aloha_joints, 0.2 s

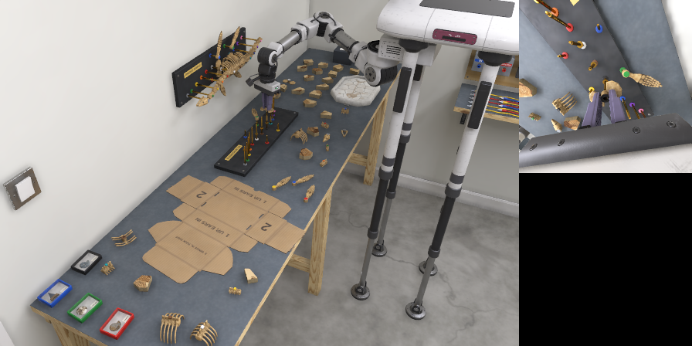R joints 30 107 -92 111 -75 82 9, 653 205 129, 0 1 -100, 95 -32 0, 15. Torso joints 669. Base. Camera -130 1753 1062, 38 -71 -60, -89 -46 -1
[0.527, 1.867, -1.607, 1.946, -1.309, 1.424, 0.151, 0.13, 0.669, 0.000, 0.000, 0.000]

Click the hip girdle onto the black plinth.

[0.527, 1.867, -1.609, 1.946, -1.310, 1.422, 0.160, 0.00, 0.669, 0.000, 0.000, 0.000]
